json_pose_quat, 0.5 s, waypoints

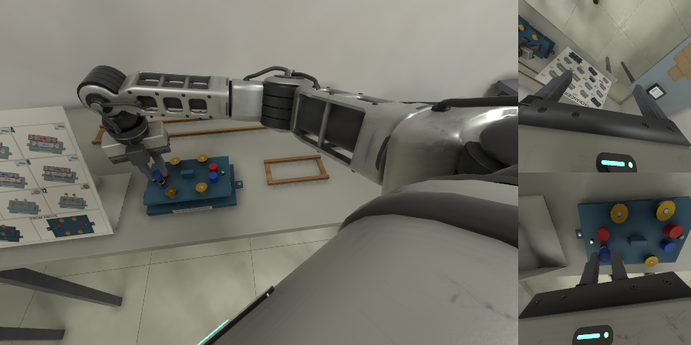R 495 -31 930, 0 0 -100, -31 -95 0, 21. L 411 368 1353, 0 0 -100, 0 100 0, 110. Base. Head -36 52. Camera 101 -44 1329, 50 -36 -79, -59 -81 0
{"right": {"position": [0.495, -0.031, 0.930], "rotation": [0.000, -0.987, 0.159, 0.002], "gripper": 0.021}, "left": {"position": [0.411, 0.368, 1.353], "rotation": [0.000, 0.000, 1.000, 0.000], "gripper": 0.110}, "base": [0.000, 0.000, 0.000], "head": [-0.630, 0.909]}

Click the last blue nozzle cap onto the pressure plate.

{"right": {"position": [0.495, -0.030, 0.926], "rotation": [0.002, -0.987, 0.158, 0.002], "gripper": 0.000}}
